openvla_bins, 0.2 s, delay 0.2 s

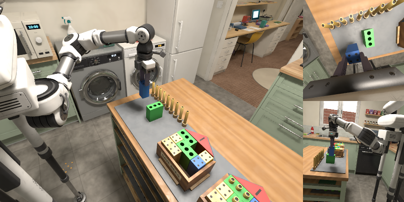R -35 -98 760, -4 77 63, 50 56 -66, 38. Base. Camera 606, 4 -77 -63

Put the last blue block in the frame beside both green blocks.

152 150 102 128 128 128 67 128 128 128
